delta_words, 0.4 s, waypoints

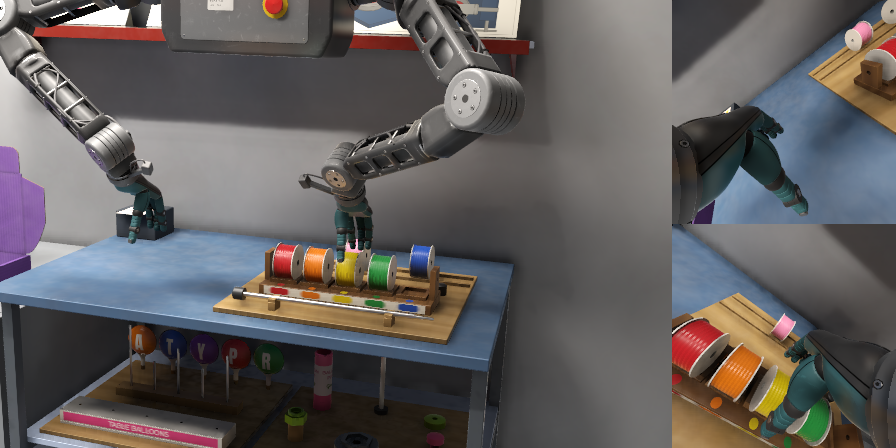R 41 430 1614, 0 100 -1, 29 0 96, 96, tips 14 -11 123, 21 106 124, 4 106 126, -13 106 122. L -390 410 1637, 0 100 1, -30 1 -95, 96, tips 15 12 123, 21 -106 124, 4 -106 125, -13 -107 122. Base. Camera 544, 1 23 97, 100 -3 0

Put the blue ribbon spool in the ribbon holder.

R right 57 up 26 away 53 tipaway 0t501499500i500501500m500500500r500501500 L right 0 B500500500
